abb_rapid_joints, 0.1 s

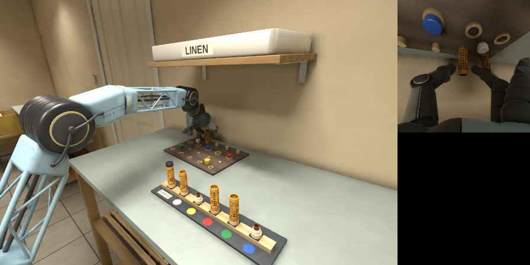R joints -11 26 14 72 0 43 -94, 886 341 71, 56 33 -76, -45 89 6, 34, tips 0 -30 176, 30 121 160, 0 27 178, -30 125 157. Torso joints 78. Camera 358 -481 416, 48 81 -33, 85 -52 -5
MoveAbsJ [-11.1,26.0,14.2,72.1,-0.3,42.5,-94.0], vmax, fine, tool0;
g_MoveTo 34.5;
Set_thumb [0.0,-30.4,175.8];
Set_index [30.3,121.0,160.3];
Set_middle [0.0,27.4,178.0];
Set_ring [-30.3,124.5,156.9];
Set_torso [78.4];

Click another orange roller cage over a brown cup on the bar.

MoveAbsJ [-11.1,26.1,14.2,72.1,-0.3,42.5,-94.1], vmax, fine, tool0;
g_MoveTo 25.7;
Set_thumb [0.0,-25.4,175.8];
Set_index [30.3,124.9,156.5];
Set_middle [0.0,22.4,178.0];
Set_ring [-30.3,125.2,157.3];
